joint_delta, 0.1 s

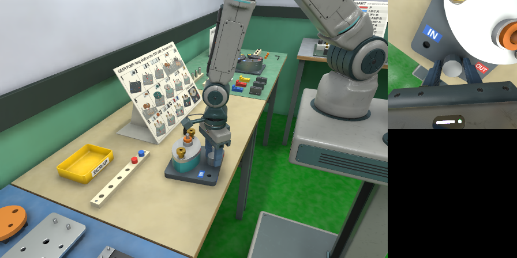R joints -36 43 -5 127 18 11 -35, 388 206 40, 1 0 -100, 76 -65 0, 42. Torso joints 615. Base. Camera 177 831 550, 34 -78 -52, -92 -40 0

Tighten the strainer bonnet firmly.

R531499536500361495348500 B500500500
